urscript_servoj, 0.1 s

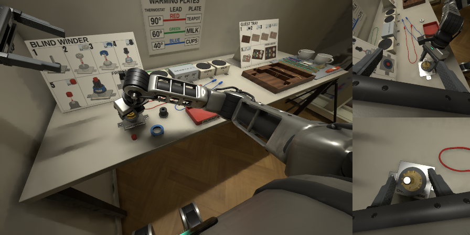R joints 65 18 -67 100 -136 83 44, 516 16 903, 50 25 -83, 46 -89 0, 66. L joints 132 -14 138 73 94 107 -145, 538 131 1143, 10 -87 -48, -90 13 -42, 110. Torso joints 360. Camera 115 -30 1234, 65 -26 -71, -37 -93 0
servoj([1.1304, 0.3128, -1.1662, 1.7376, -2.3782, 1.4534, 0.7642]) # right
rq_move(103) # right
servoj([2.2978, -0.2504, 2.4019, 1.2802, 1.6410, 1.8687, -2.5351]) # left
rq_move(0) # left
set_torso([0.360])

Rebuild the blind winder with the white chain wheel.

rq_move(195) # right
